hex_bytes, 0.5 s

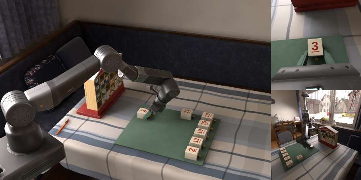R 11 1104 1568, -53 81 24, 40 0 92, 51. Base. Camera 1134, -2 52 85, 100 5 0

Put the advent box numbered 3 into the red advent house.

8038047FF8057F78039CF800800800
